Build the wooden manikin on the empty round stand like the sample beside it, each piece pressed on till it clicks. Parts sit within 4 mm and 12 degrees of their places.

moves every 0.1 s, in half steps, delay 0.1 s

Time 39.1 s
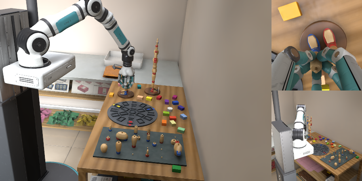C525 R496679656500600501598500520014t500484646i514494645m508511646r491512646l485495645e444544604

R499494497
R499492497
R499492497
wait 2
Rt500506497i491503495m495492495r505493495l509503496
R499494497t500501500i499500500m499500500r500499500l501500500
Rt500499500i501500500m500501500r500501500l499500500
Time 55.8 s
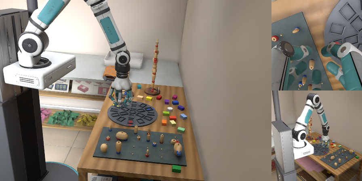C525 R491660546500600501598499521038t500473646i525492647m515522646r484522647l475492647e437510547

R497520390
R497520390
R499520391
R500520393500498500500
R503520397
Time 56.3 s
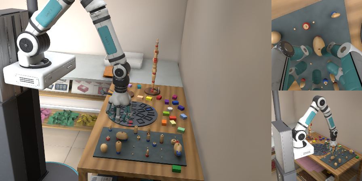C525 R491666516500600501598500522038t500473646i525492647m515522646r484522647l475492647e441515531

R505520402
R504516421
R501512442
R501516468
R500522489
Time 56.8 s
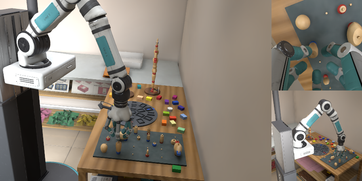C525 R492670497500600501597500522038t500473646i525492647m515522646r484522647l475492647e444521520

R500514500
hold
hold
hold
R498508499498500499500
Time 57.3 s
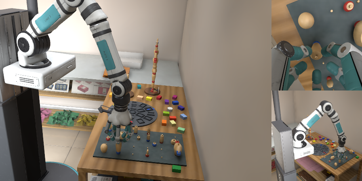C525 R492673497500600500597500522038t500473646i525492647m515522646r484522647l475492647e445523520

R498516499
R498522499
R498524499
R498524499
R497522501
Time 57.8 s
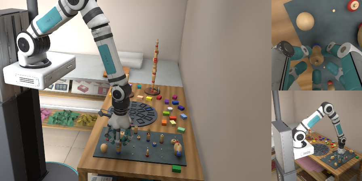C525 R492680497500600500597500522038t500473646i525492647m515522646r484522647l475492647e448527518

R497516501
R498510499
R498504499
hold
hold
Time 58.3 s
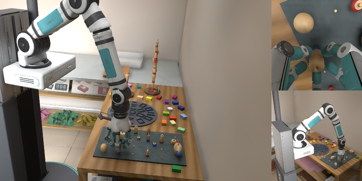C525 R492682497500600500597500522038t500473646i525492647m515522646r484522647l475492647e450529518

Rt500503500i497501500m499498500r502497500l503501500
Rt500506500i493502500m497495500r504494500l507502500
Rt500509500i495501500m495492500r506492500l510503500
Rt500504501i495502500m496494501r503496500l505502500
Rt500504500i495502499m497496500r503496499l505502499
Rt500502499i495502498m498497498r503496498l505502498
Rt500508496i489503494m494492494r507490494l512504494
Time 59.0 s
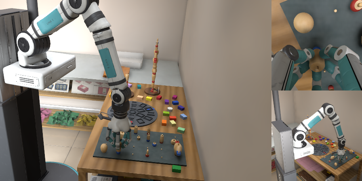C525 R492682497500600500597500522024t500480647i519494647m512517648r488516647l481494647e450528518

Rt500509494i487504492m492489492r508488492l514504492
R498490499t500509495m493490493
R498474499
R498464506t500508496i488504494r507490494
R497464516
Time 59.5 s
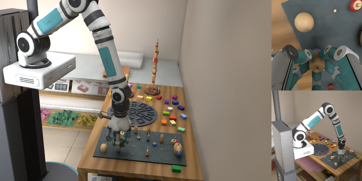C525 R492678497500600500597500522021t500481646i518494646m511516646r489515646l482494647e447525519

R499460537
R498452560
R498448580
R498450591
R497456597t500509495i486505493m493489493r508488493l515504492
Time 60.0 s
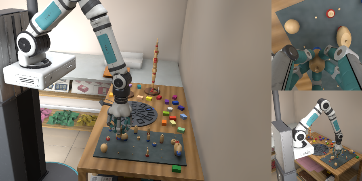C525 R492665515500600499597500522022t500481646i519494646m511516646r489515646l483494647e441515531

R497462599t500511495i485506492m491487492r509487492l516505491
R498466601t500512494i483506490m490486491r510485490l518505489
R498470601
R498474601
R499476604
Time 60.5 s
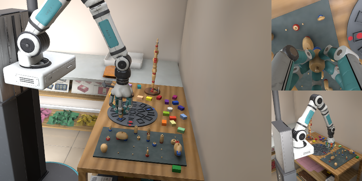C525 R492657540500600499597500522021t500481646i518494646m511515646r489515646l483494646e435509546

R499480604
R499484604
R501486605
R501488605
R501490605
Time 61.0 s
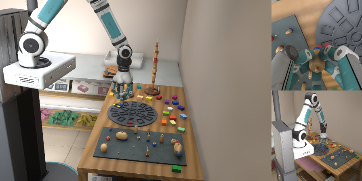C525 R492653569500600499597500522021t500481646i518494646m511515646r489515646l483494646e433508559

R501494605
R500494607
R500496607
R501498605
R501498603
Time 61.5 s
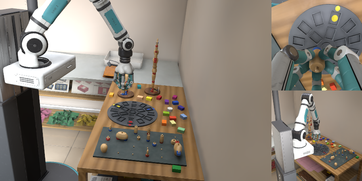C525 R493651599500600499597500522021t500481646i518494646m511515646r489515646l483494646e434511572

R502498606
R502498606
R502500606
R502500606
R503500604
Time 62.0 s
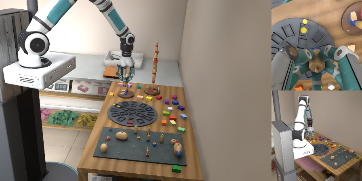C525 R494652628500600499597500522021t500481646i518494646m511515646r489515646l483494646e435519586

R502498601
R502498592
R502498577
R502504555t500512493m492486491r509485490
R501516529
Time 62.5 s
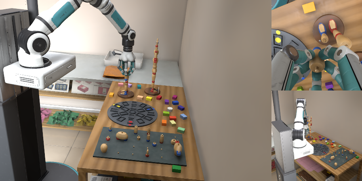C525 R495653654500600499597500522021t500481646i518494646m511515646r489514646l483494646e437528598

R498526510
R499528502
R498522499
hold
R497500497
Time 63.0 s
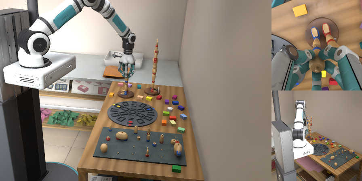C525 R495659656500600499597500522021t500481646i518494646m511515646r489514646l483494646e438532600

hold
R498498499
R498500499
R497504497
R497508497
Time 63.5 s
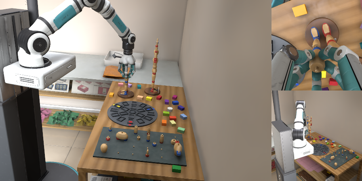C525 R495659656500600500597500522021t500481646i518494646m511515646r489514646l483494646e438533600

R497508497
R498508499
R498510499
R497512497
R497514497r509486491l518504490
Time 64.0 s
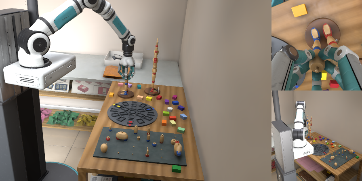C525 R495662656500600500597500522021t500481646i518494646m511515646r489514646l483494646e439534601

R495518496
R495522496
R495524496t500511494m490487491r511486490l518506490
hold
R495516496
